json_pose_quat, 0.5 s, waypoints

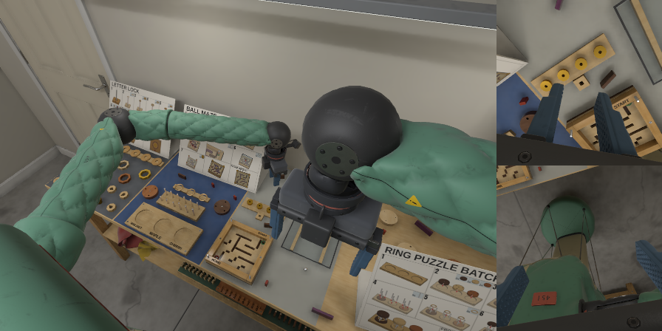R 359 -193 605, -5 0 -100, -3 -100 0, 110. L 774 44 201, -1 0 -100, -72 -69 1, 33. Base. Camera 148 -209 989, 59 34 -73, 47 -88 -4
{"right": {"position": [0.359, -0.193, 0.605], "rotation": [0.001, -1.000, 0.013, 0.026], "gripper": 0.110}, "left": {"position": [0.774, 0.044, 0.201], "rotation": [0.002, 0.920, -0.393, -0.006], "gripper": 0.033}, "base": [0.000, 0.000, 0.000]}

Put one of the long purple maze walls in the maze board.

{"right": {"position": [0.359, -0.194, 0.606]}, "left": {"position": [0.866, 0.015, 0.110], "rotation": [0.000, 0.893, -0.450, -0.001], "gripper": 0.021}}
